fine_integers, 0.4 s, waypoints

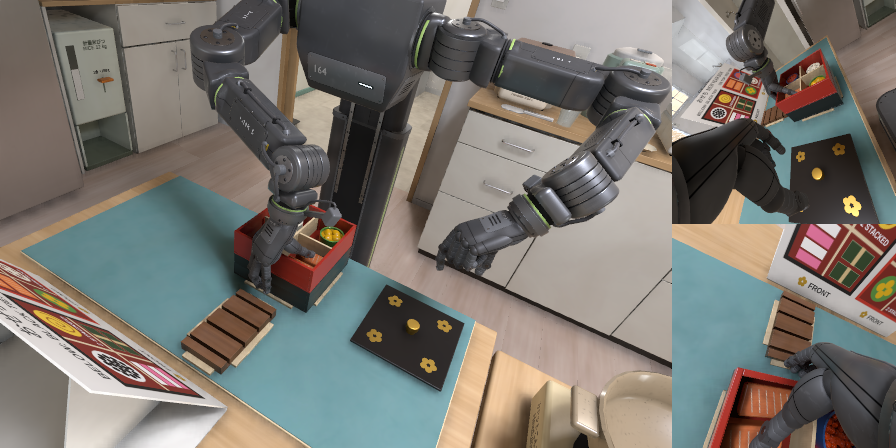R 487 129 795, -41 19 -89, 81 -37 -45, 81, tips 13 -12 103, 18 89 104, 4 89 105, -10 90 102, -24 87 86. L 396 390 896, 0 0 -100, -50 86 0, 34, tips 12 -7 105, 12 -72 105, 5 -36 63, -9 -34 55, -18 -33 50. Base. Camera 927 381 1281, -75 -31 -59, -48 86 17
48665,12919,79534,-22954,-14661,3518,8060,1317,-1152,10261,1791,8911,10424,354,8934,10529,-1032,9028,10196,-2363,8675,8641,39645,38963,89635,-8191,30324,28,3437,1217,-703,10474,1239,-7167,10519,539,-3633,6268,-873,-3376,5535,-1819,-3258,4991,0,0,0

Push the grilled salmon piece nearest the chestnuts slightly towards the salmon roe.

48679,12578,79200,-22965,-14666,3516,8060,1201,-1036,10319,1773,8845,10401,355,8951,10526,-1050,8946,10173,-2361,8720,8611,39657,38966,89622,-8191,30325,29,3435,1224,-709,10476,1242,-7187,10520,537,-3629,6273,-880,-3374,5526,-1791,-3257,5003,0,1,1
